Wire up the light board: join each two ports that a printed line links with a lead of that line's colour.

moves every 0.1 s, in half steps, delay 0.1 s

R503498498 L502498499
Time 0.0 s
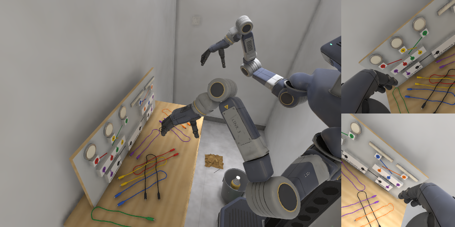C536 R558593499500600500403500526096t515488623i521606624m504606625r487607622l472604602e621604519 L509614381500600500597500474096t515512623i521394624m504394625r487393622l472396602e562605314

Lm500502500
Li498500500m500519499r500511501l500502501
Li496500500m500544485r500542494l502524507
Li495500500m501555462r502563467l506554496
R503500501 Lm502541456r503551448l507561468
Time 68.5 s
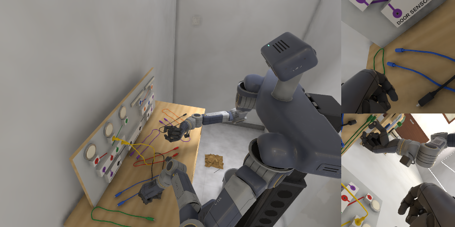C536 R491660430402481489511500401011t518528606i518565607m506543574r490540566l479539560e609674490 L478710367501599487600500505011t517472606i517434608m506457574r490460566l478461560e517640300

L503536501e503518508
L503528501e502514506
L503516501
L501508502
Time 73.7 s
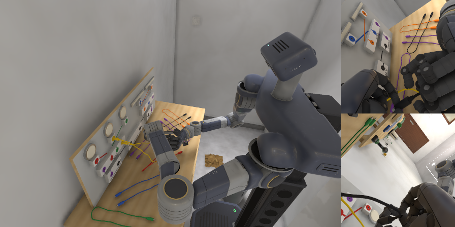C536 R488664418402481488512500401011t518528606i518565607m506543574r490540566l479539560e604679484 L480670418495600500511501401001t518464605i520443607m507455562r490458556l478458551e503612316

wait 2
L503500498
L502500496
Lt502491497i501510495r500499500
hold
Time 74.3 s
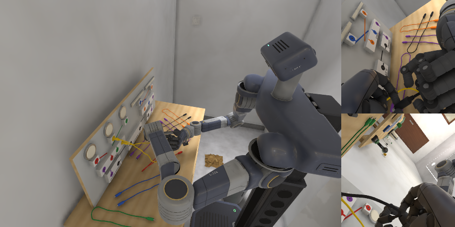C536 R488664418402481488512500401011t518528606i518565607m506543574r490540566l479539560e604679484 L480670417494600500511501401001t518464605i520443607m507455562r490458556l478458551e503613316

hold
hold
R496504498498500504500
R489508498497502507500
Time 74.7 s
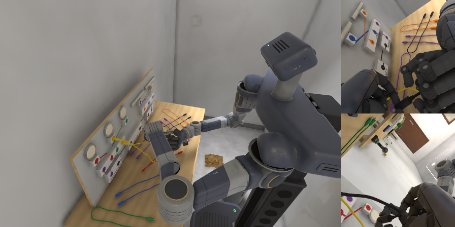C536 R488664418403480488512500401011t518528606i518565607m506543574r490540566l479539560e604679482 L480670417495600500512501401001t518465606i520443608m507455562r490457556l478458550e503613316

R483508497498502508500
R483510497500500510500t500504500i500496500
R488510496500500510500t500505500
R491508497i500496500
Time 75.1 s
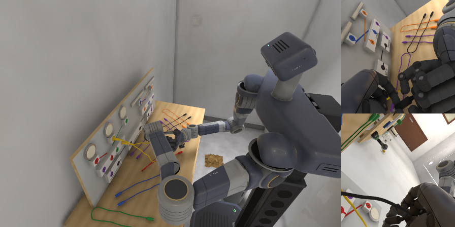C536 R484666417404473489511500401007t518531606i518563607m506543574r490540566l479539560e603684474 L480670417495600500512501401001t518465606i519443608m507455562r490457556l478458550e503613316

R494504499499500503500i500496500 Lt502492496i501508495
Rt500502500i500496500 Lt502496498i500505497r500500499
Ri501495500 Lt502497498i500504497
Rt500502500i500498500
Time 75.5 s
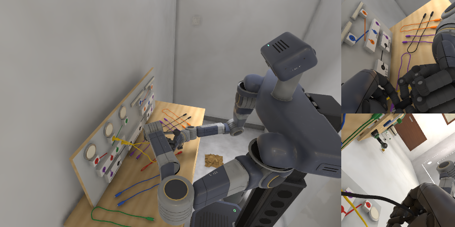C536 R483667417405472489511500401003t518534606i518559608m506543574r490540566l479539560e603684473 L480670417494600500512501401002t518465606i519443608m507455562r490457556l478458550e503613316

Rt500501499i500497499r500500499l500500499 Lt501496498
Rt501507496i501493496m500500497r500500497l500500497 Li501503498
Rt501511494i502489494l501500497
Rt501512494i502489494m500500497r500500497
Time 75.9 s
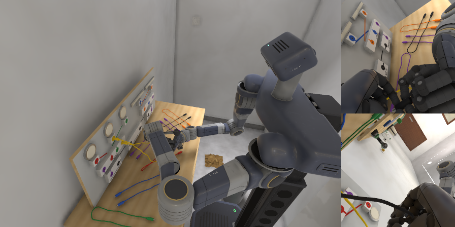C536 R483667417405472489511500401001t518535605i518557607m506543572r490540564l479539558e602684473 L480670417495600500511501401002t519466606i519443607m507455562r490457555l478458550e503613316

Ri502489494m500500497r500500497l501501497
Rm500500497r500500497
Ri502488494m500500497r500500497 Lt500497499i500503499
Rm500500497r500500497l500500498 L502498499t500499500i500501500
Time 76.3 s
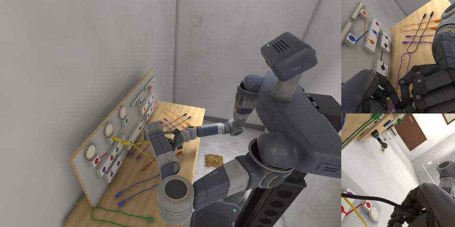C536 R483667417404472489511500401000t517535606i518557608m506544569r490540561l479540555e602684473 L480670417495600500511501401002t519466606i519443607m507455562r490457555l478458550e503613316

L500498500t500501500i500499500
Rt501512494m500500497r500501497l500500498 Lt500502500i500498500
L502496499t500504500i500497500
Rm500500497l500501498 L501490497t501505501i500496500
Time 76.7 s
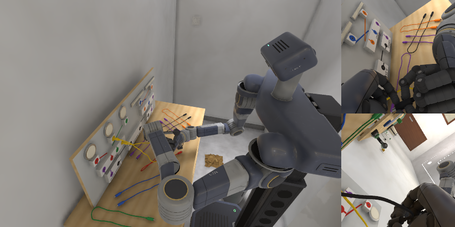C536 R483667417404472489511500401000t517535606i518557608m506544566r490541558l479540553e602684473 L480670417495600500511501401006t518468606i519440608m507455562r490457555l478458550e503613316

L499484498t500507502i499491500m500501505r500502504l501502502
Ri503488493m500501498r499501499 L494476499t499505500m500501506r500501503l500502505
L492468498t499500499i499498500m500500506r500502507l500501504
L494472499t499498499m500500506r500501504l500501506
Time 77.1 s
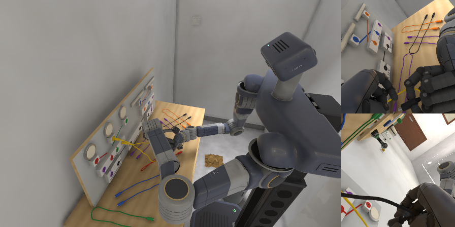C536 R483667417405472489511500401001t517535606i520557608m506544563r490541557l478541551e602684473 L479666417494600500512501401015t518474607i518432608m507456567r490458559l478460554e503612316

Rr500502499l500501500 L496482498m500501505
L497486492500492500500m500501504r500500502l501501504
L500488483498484501500m500501503r500500502e506476488
L502492472499476503500r500500502e512466479
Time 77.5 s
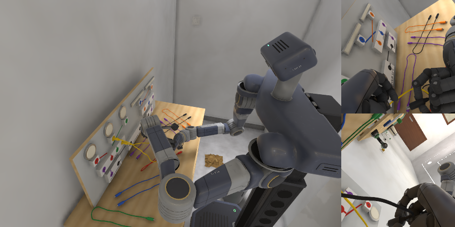C536 R483667417405472489511500401001t517535606i521557608m506545563r490543556l478542551e603684472 L477662415494600499517500402011t518472607i518435608m507457573r490460564l479461559e504608314

L505498462499466503500r500500502e518462470
L511512453499456503500r500500502e523458467
R501498497 L515524448499450503500e524456471
R492496496504502499500 L517530444497446502500
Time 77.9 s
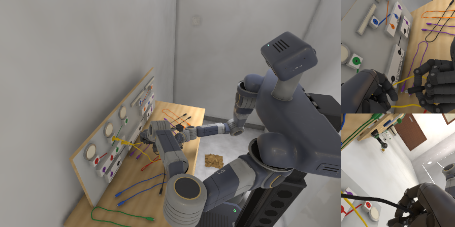C536 R483667417405472489511500401001t517535606i521557608m506545563r490543556l478542551e602684472 L479664405493600497546501411011t517472607i518435608m507457574r490460566l479461559e509599308

R482496491510504498500 L519532443497444502500
R470498485519508496500 L519532443498444501500
R459502480525510495500 L517532444498444501500
R454512476530512491500 L515528448497450502500e499510498
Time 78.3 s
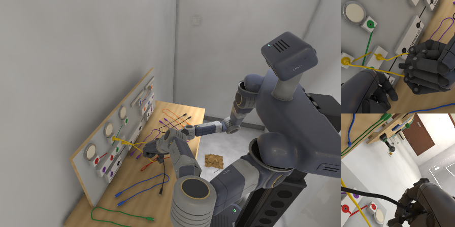C536 R478667414404475491507510401001t517535606i521557608m506545563r490543556l478542551e597683476 L482670394493600493575500434011t517472607i518435608m507457574r490460566l479461559e511596305

R453522474533514492500 L514526454497454502500e495508503
R454536476535516490500 L512524455497454502500e493512505
R454560476540520487500e335376546 L516526453497452499500e492518506
R454582479546524485500e345392494 L516526453497454499500e491520508
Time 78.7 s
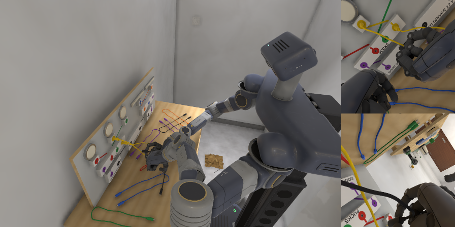C536 R467674409401484496498534406001t517535606i521557608m506545563r490543556l478542551e571667493 L485676383495599489593500464011t517472607i518435608m507457574r490460566l479461559e511599304

R455592480547524484500 L514522456496460501500e490518507
R456586486541522486500 L512518468497470499500e493516507
R454570493532520487500 L508512480498480501500
R456552499524514488500 L508506490498490501500
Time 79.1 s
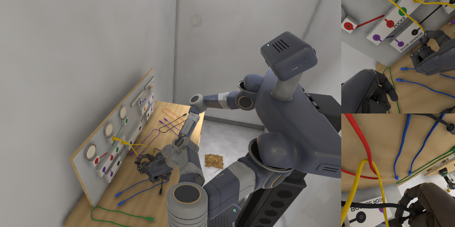C536 R456692405401493510488562423001t517535606i521557608m506545563r490543556l478542551e543650486 L487681375499599487600500491011t517472607i518435608m507457574r490460566l479461559e509603305

R459530504514508493500
R467516506507506495500 L503498501500498500500
R477506506
R487500506
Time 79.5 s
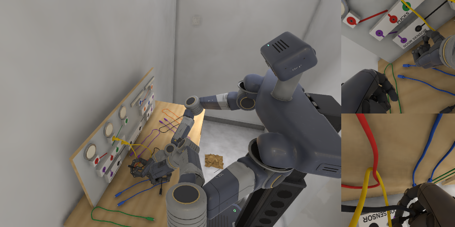C536 R447699406401497516486570430001t517535606i521557608m506545563r490543556l478542551e535647476 L488682374499599486600500494011t517472607i518435608m507457574r490460566l479461559e509604305

hold
R501498502
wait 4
L502500503
hold
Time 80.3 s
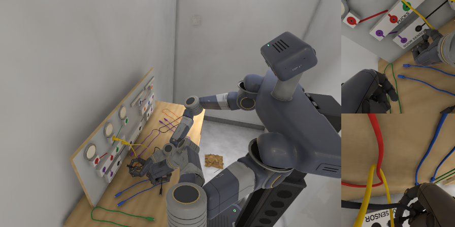C536 R446699406401497516487570430001t517535606i521557608m506545563r490543556l478542551e535647476 L488682374499599486600500494011t517472607i518435608m507457574r490460566l479461559e509604306

hold
L503498501
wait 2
R497498502500498500500
R491496501502498499500
R482496505
